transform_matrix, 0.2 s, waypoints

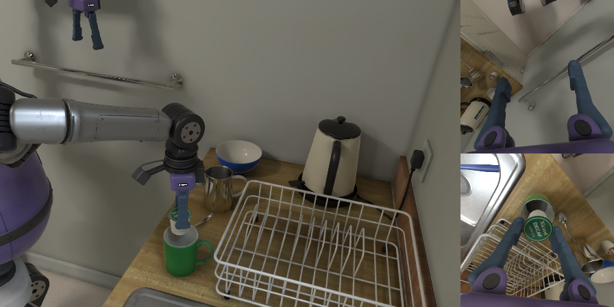R 244 -586 157, 0 0 -100, 59 80 0, 46. L 376 -21 379, 0 0 -100, 0 100 0, 100. Camera -187 -1092 698, 65 57 -51, 68 -73 6
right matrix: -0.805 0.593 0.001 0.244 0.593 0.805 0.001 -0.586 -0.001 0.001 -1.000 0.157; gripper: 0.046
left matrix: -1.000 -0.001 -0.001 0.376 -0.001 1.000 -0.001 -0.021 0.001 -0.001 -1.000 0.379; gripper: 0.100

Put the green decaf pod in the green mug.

right matrix: -0.805 0.593 0.001 0.244 0.593 0.805 0.001 -0.586 0.000 0.001 -1.000 0.143; gripper: 0.043
